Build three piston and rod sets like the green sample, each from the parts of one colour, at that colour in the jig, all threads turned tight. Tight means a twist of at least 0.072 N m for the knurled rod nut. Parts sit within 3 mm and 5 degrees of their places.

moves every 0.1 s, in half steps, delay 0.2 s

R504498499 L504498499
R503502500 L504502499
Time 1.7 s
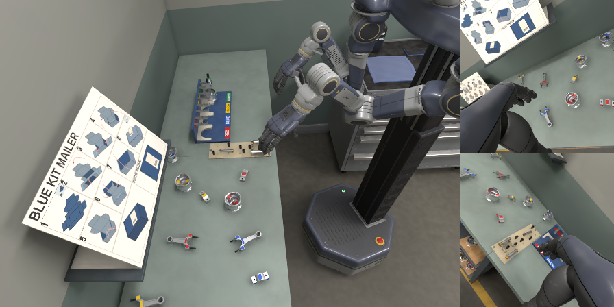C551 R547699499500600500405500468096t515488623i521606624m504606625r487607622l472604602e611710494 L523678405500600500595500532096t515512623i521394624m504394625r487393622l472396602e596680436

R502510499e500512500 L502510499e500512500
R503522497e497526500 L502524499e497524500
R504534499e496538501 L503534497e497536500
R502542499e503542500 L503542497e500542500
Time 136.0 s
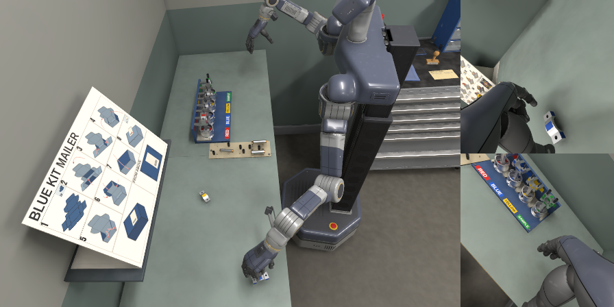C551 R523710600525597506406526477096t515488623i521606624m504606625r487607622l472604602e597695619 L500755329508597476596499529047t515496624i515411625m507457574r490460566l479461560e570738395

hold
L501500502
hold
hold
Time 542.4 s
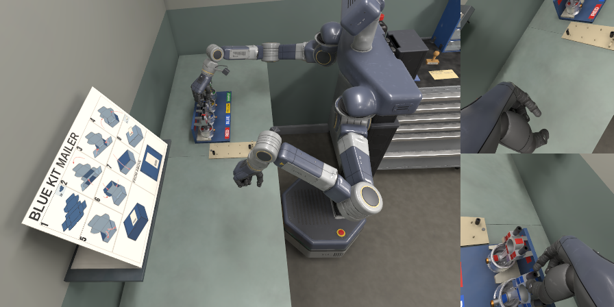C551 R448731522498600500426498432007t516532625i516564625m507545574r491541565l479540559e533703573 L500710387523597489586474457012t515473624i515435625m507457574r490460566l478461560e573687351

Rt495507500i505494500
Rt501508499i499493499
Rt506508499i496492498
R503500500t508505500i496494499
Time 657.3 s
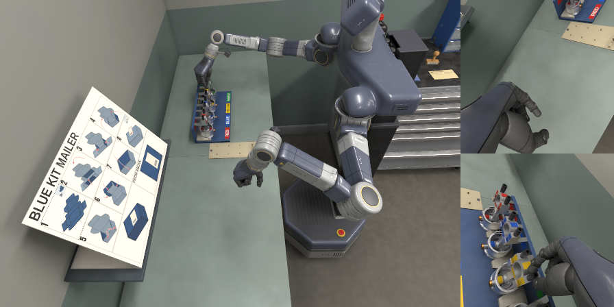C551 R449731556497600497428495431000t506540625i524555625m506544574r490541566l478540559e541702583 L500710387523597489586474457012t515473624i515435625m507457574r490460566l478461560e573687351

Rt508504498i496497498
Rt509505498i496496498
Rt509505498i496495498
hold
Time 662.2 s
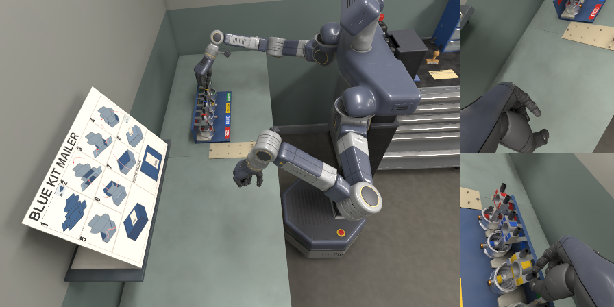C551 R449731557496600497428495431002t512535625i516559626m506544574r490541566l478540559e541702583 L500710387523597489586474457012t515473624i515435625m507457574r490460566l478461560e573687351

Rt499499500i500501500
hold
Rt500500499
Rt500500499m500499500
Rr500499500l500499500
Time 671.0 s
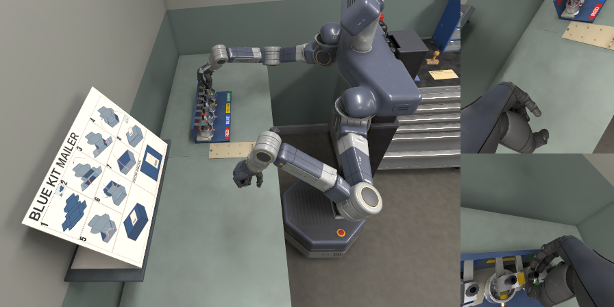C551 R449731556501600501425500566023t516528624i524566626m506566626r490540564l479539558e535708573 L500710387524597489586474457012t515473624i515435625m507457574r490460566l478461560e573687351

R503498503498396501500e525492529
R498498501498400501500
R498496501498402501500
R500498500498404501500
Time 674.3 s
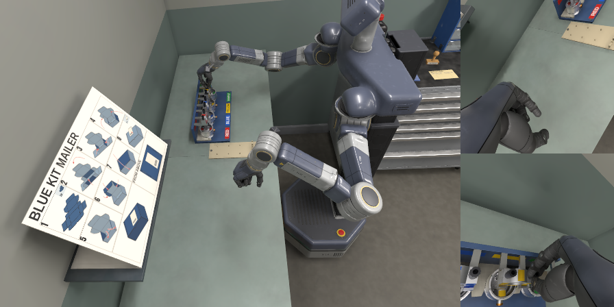C551 R449731556501600500412501548000t509540623i523548624m506559626r490541557l478541552e538715571 L500710387523597489586474457012t515473624i515435625m507457574r490460566l478461560e573687351

R504498505t513516494i500502500m497484492
Rr500501499
R503498503t511516494i500502501m498480490
R503498503t505515494i500501501
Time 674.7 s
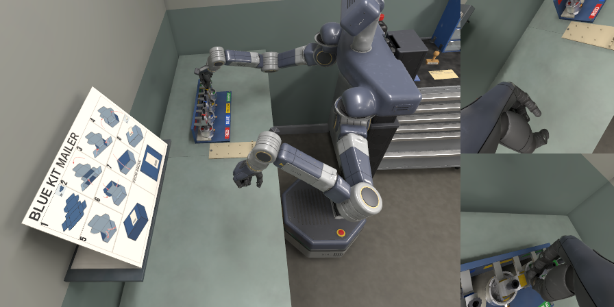C551 R449731555500600500436500577000t513540623i522545623m506560627r490542557l478542551e532712566 L500710387524597489586474457012t515473624i515435625m507457574r490460566l478461560e573687351

Rt501514494i498495498m502487494
Ri498492497m503497499
hold
Rt501512495
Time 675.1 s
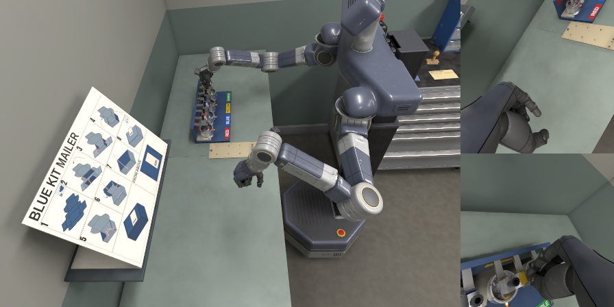C551 R450731555500600500436500577000t517544622i523549625m504544619r490543556l478542551e532712566 L501710387523597489586474457012t515473624i515435625m507457574r490460566l478461560e573687351

hold
Rt500512495
Rt500510495i499496498m500502502
Rt499499499i501505501m500509504r500499504l501498502
Rt498487501i502515502m500517505r500498508l501498506
Rt497482502i502520503r500499506l501498507
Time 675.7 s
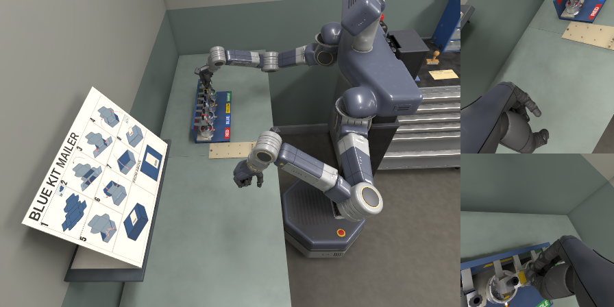C551 R450730555500600500437500577000t516544622i523547624m505544620r490543556l478542551e532712566 L501710387523597489586474457012t515473624i515435625m507457574r490460566l478461560e573687351

Rt497483502i503521503m500518505r500499503
Ri502519502m501522506r500500502l500499503
R495506515t500497500i501521502m502524506l500500502
Ri500521502m502525507r500500502l500500501
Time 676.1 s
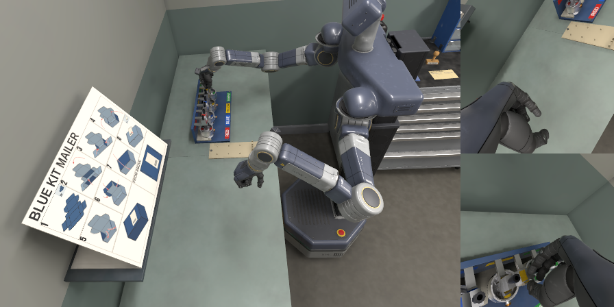C551 R450730554500600500436500577009t514529623i524554624m505551620r490541563l479539558e532712565 L501710386523597489586474457012t515473624i515435625m507457574r490460566l478461560e573687351

Rt501501501i500521503m503526508r500500502
Ri499520503m503526508
Ri499520504m504527508
Rt500501500i498520503m504528508
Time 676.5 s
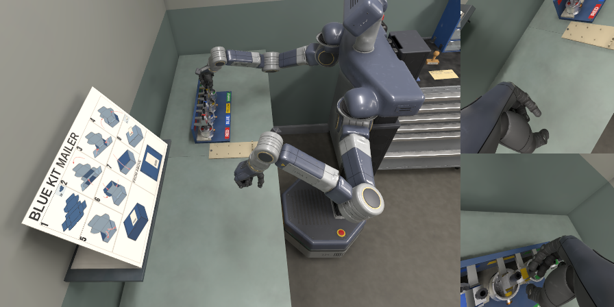C551 R451730553500600500436500577017t514526623i524560623m505557620r490541565l479539559e532712565 L501710386523597489586474457012t515473624i515435625m507457574r490460566l478461560e573687351

Ri498520503m505530508
R490500525500500500500t501501500i498520503m505531508
R488478526500494500500i497520503m506532508
R487468525500480503500i497520503m506532507
R487472525501460504500t500501500m506531504
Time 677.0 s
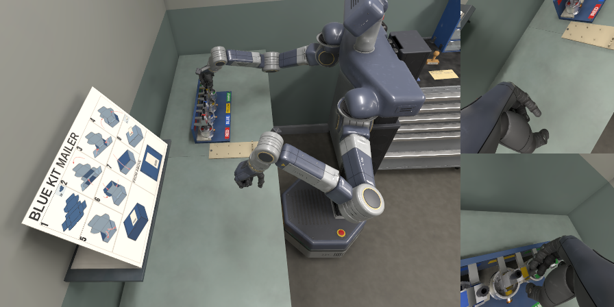C551 R451729552501600500435501576019t514527624i524563624m505560623r490541566l479539559e532711565 L501710386523597489586474457012t515473624i515435625m507457574r490460566l478461560e573687351

R497488503500442500500i499500500m501503500
R504494489500436500500i501487499m497482498
R504496486498436501500i502485499m496479497e525508526
R501498489498436501500i502489499m497483496e521504524
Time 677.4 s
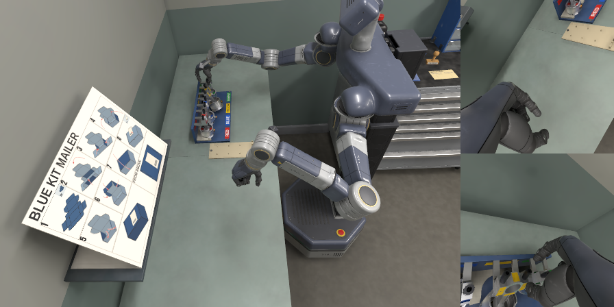C551 R449726556501600500417501556043t515528624i521582627m511590629r490541566l479539559e534711570 L499710388524596488586474457012t515473624i515435625m507457574r490460566l478461560e572687351

R499500493498438501500i501494499e516502518
R498502494498438501500
R499502496500436500500
R499500493500436500500
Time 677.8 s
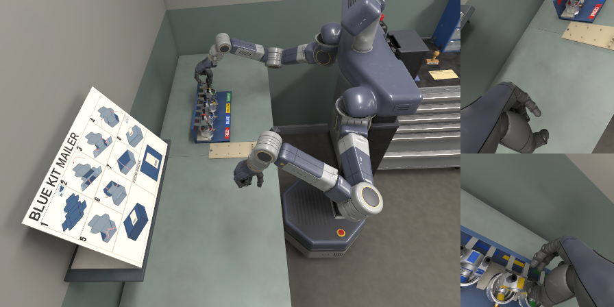C551 R449725553501600500401501517024t515528624i524567626m507568626r490541566l479539559e538712574 L501710387523597489586474457012t515473624i515435625m507457574r490460566l478461560e573687351

R501498492498438501500
R501500492498438501500
R499502493501438502500
R499510493501442502500
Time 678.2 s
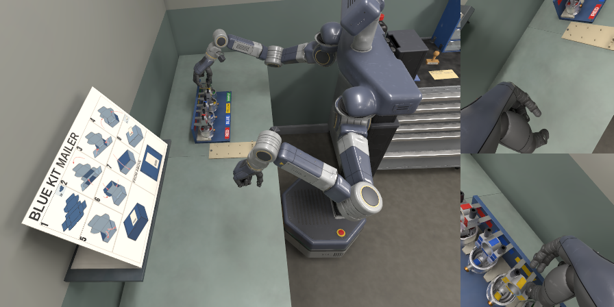C551 R448725551501600500407501464022t515529624i524565625m507566625r490541566l479539559e538710575 L500710387523597489586474457012t515473624i515435625m507457574r490460566l478461560e573687351

R500520494500456500500
R502532499500478500500
R503532500
R504518502
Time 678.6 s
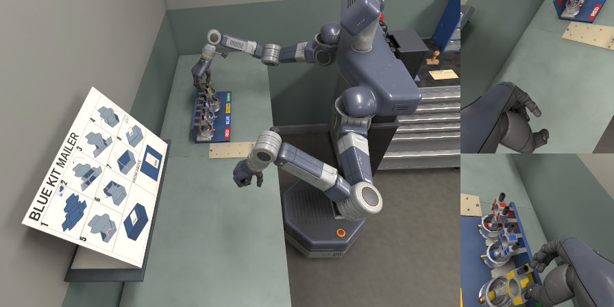C551 R447728549500600500429500430022t515529624i524565625m507566625r490541566l479539559e534707573 L500710387523597489586474457012t515473624i515435625m507457574r490460566l478461560e573687351

Rt501498501
R503514503t502496501
Rt502496502
Rt503495502
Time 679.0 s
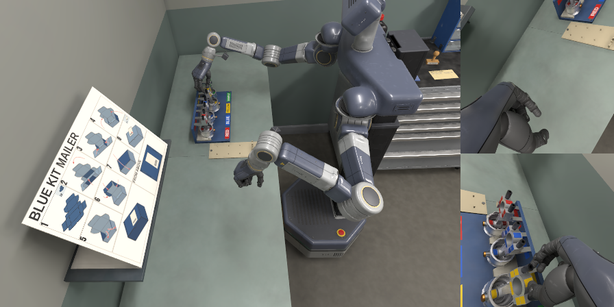C551 R447730549499600501431500428019t513531623i524565625m507566625r490541566l479539559e534708572 L501710387523597489586474457012t515473624i515435625m507457574r490460566l478461560e573687351

Rt503494502
hold
Rt503493502
Rt503493502
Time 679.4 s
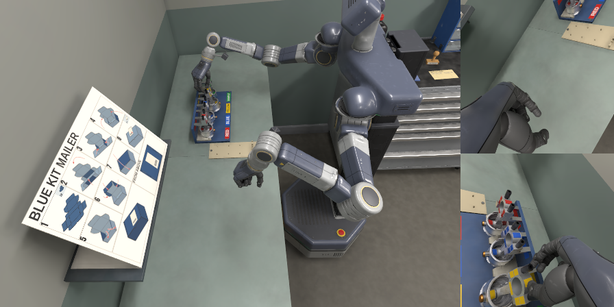C551 R447730549499600501431500428019t514531624i524565625m507566625r490541566l479539559e534707572 L500710387523597489586474457012t515473624i515435625m507457574r490460566l478461560e573687351

Rt503493502
hold
Rt503494501
R505506503t503494501
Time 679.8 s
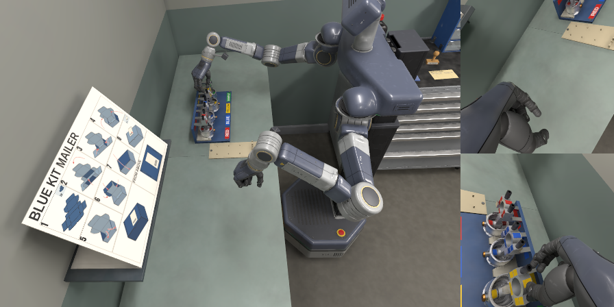C551 R447730549499600501431500428021t515529624i524565625m507566625r490541566l479539559e534707572 L501710387523597489586474457012t515473624i515435625m507457574r490460566l478461560e573687351

R504494502e502494506
R504480502
R504464502
R504458502t498502499
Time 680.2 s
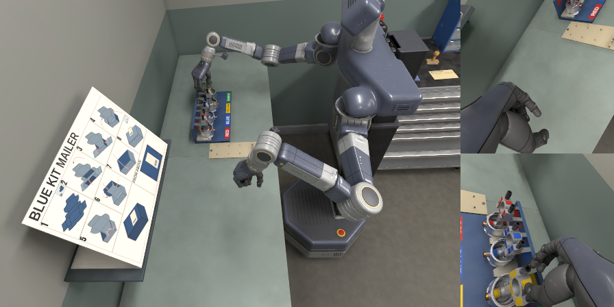C551 R447730549500600501431501428025t518525625i524565625m507566625r490541566l479539559e534707573 L500710387523597489586474457012t515473624i515435625m507457574r490460566l478461560e573687351

R503460500t498504499
R503472500t498505499
hold
hold
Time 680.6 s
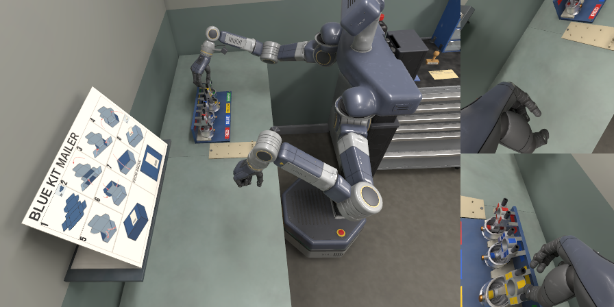C551 R448722549500600501431500428025t516525625i524565625m507566625r490541566l479539559e533703573 L501710387523597489586474457012t515473624i515435625m507457574r490460566l478461560e573687351

hold
R503498500
hold
hold
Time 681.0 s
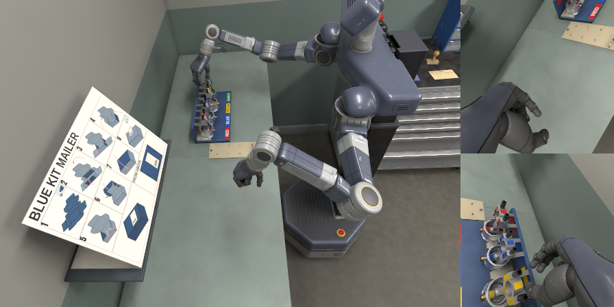C551 R447721549500600500430500428022t516528624i524565625m507566625r490541566l479539559e533702573 L500710387523597489586474457012t515473624i515435625m507457574r490460566l478461560e573687351

hold
hold
hold
hold
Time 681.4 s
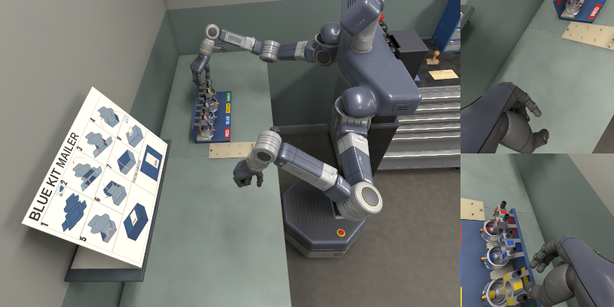C551 R447721549500600500430500428022t516528624i524565625m507566625r490541566l479539559e533702573 L500710387523597489586474457012t515473624i515435625m507457574r490460566l478461560e573687351

hold
hold
hold
hold
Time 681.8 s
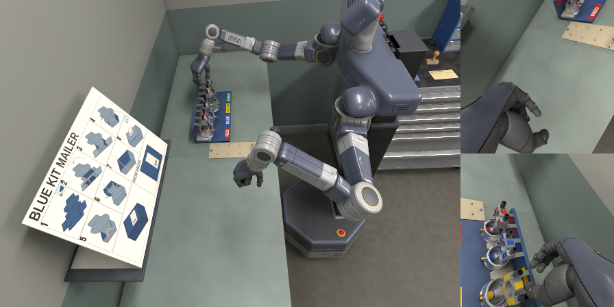C551 R447721549500600500430500428022t516528624i524565625m507566625r490541566l479539559e533702573 L500710387523597489586474457012t515473624i515435625m507457574r490460566l478461560e573687351

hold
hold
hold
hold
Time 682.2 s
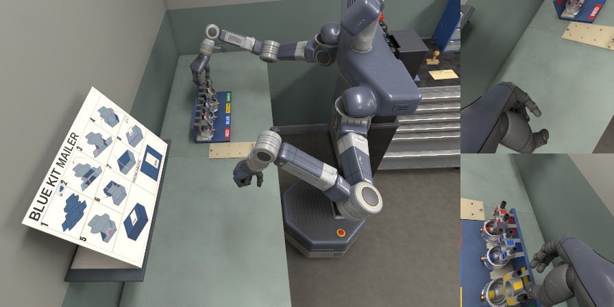C551 R447721549500600500430500428022t516528624i524565625m507566625r490541566l479539559e533702573 L500710387523597489586474457012t515473624i515435625m507457574r490460566l478461560e573687351

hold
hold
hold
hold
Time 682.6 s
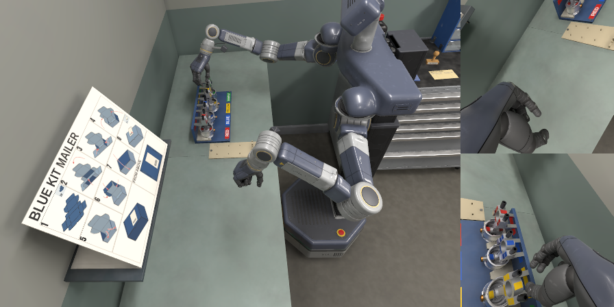C551 R447721549500600500430500428022t516528624i524565625m507566625r490541566l479539559e533702573 L500710387523597489586474457012t515473624i515435625m507457574r490460566l478461560e573687351

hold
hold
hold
Rt499496501i500506502m499496498
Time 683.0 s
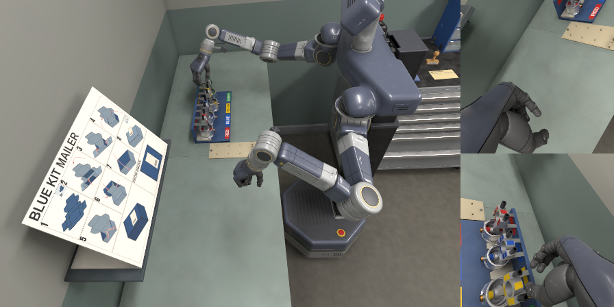C551 R447721549500600500430500428022t516528624i524565625m507566625r490541566l479539559e533702573 L500710387523597489586474457012t515473624i515435625m507457574r490460566l478461560e573687351

Rt499484502i498519503m499484486
Rt500471501i496529501m499480469
Rt501467498i493532497m500482460
Rt500474497i494522496m501492468
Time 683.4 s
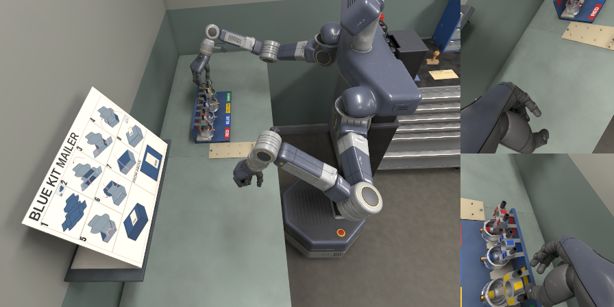C551 R447721549500600500430500428028t515523626i523573627m506560621r490541566l479539559e533702573 L500710387523597489586474457012t515473624i515435625m507457574r490460566l478461560e573687351

Ri496512497m501499481
Rm500501491
Rm500501496
hold
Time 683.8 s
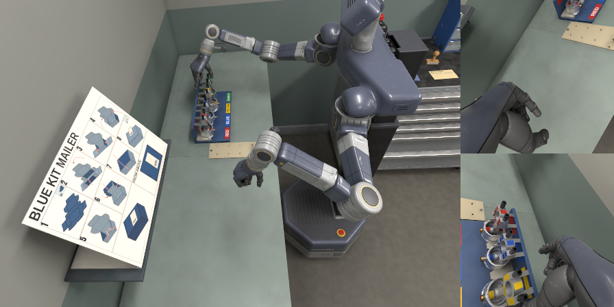C551 R447721549500600500430500428068t515490623i516604624m506542579r490541566l479539559e533702573 L500710387523597489586474457012t515473624i515435625m507457574r490460566l478461560e573687351

Ri499500500
hold
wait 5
R520506501508488522500t500508502i500497501
R537514500517476544500t500516502i500489502
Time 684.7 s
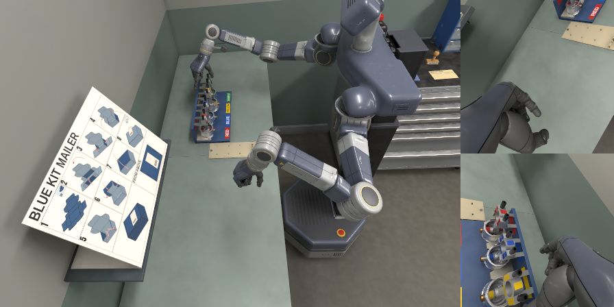C551 R447721549500600500430500428071t515488623i515606624m506543575r490541566l479539559e533702573 L500710387523597489586474457012t515473624i515435625m507457574r490460566l478461560e573687351

R545518503521472551500
R545518503522472553500t500505500i500489501e578580517
R544520502520472554500t500505500i500492501m500500498r500500499e582578506
R543520500519470552500t500501500i500499500m500500499r500499500
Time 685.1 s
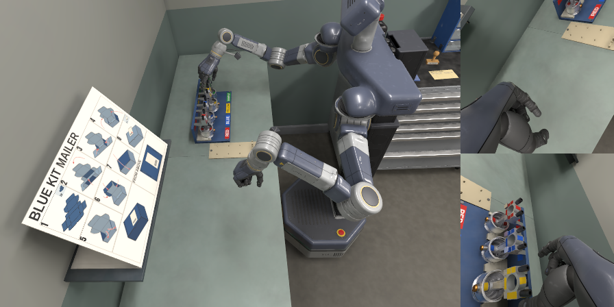C551 R453724550469594511445491417052t515503625i515595626m506543575r490541566l479539559e543715577 L500710387523597489586474457012t515473624i515435625m507457574r490460566l478461560e573687351

R541520501521472551500i500498500
R540520503521472551500t501510500i501492500m500500499r500500499l500500499
R541522504521472551500t500500499i500500499m500500501r499500500l500500501
R539522505521472551500t500505500i500496500m500500501l501500500
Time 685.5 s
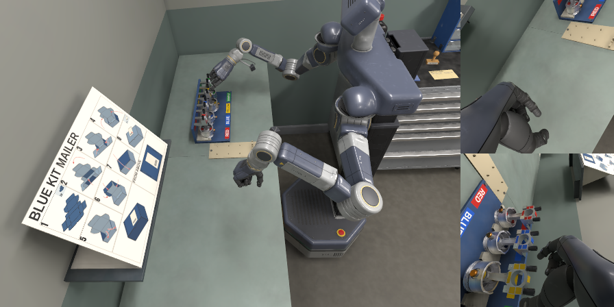C551 R461727550432572513469488406048t515504625i515590626m506543574r490540566l479539559e562732576 L500710387523597489586474457012t515473624i515435625m507457574r490460566l478461560e573687351

R534524505522470553500t500495499i500504499r500500501l500500501
R521526506521472548500t500497500
R491522505514484531500
R466518503508494512500
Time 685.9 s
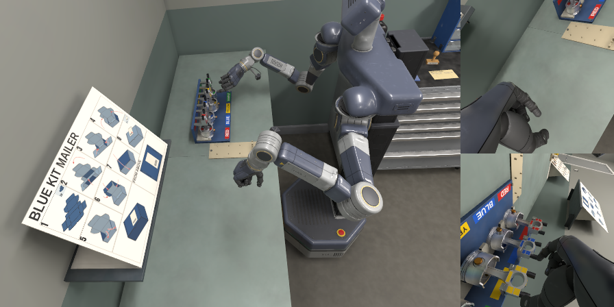C551 R468731550408539505493496400043t515507624i515588626m506543574r490540566l479539560e578746564 L501710387523597489586474457012t515473624i515435625m507457574r490460566l478461560e573687351

R472510501
hold
hold
hold
